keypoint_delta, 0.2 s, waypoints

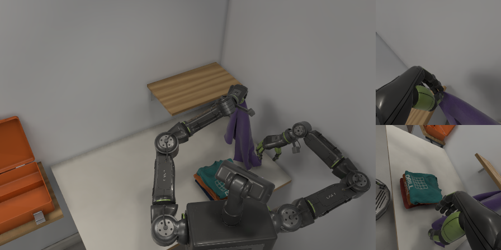R 424 1206 1042, 1 100 0, -98 1 21, 46, tips 14 17 125, 21 77 125, 4 77 125, -13 78 122, -28 80 109. L 300 1025 1240, 26 81 53, -36 59 -73, 0, tips 16 -45 121, 21 -58 125, 5 -58 124, -13 -54 122, -28 -56 109. Base. Camera 1429, 3 70 72, 100 -5 0

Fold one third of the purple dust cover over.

R500499500495501500503501499t500500500i500499500m500499500r500500500l500499500 L493418481511479528509474525t501490496i499509497m499501500r500499500l500499500 B500500500
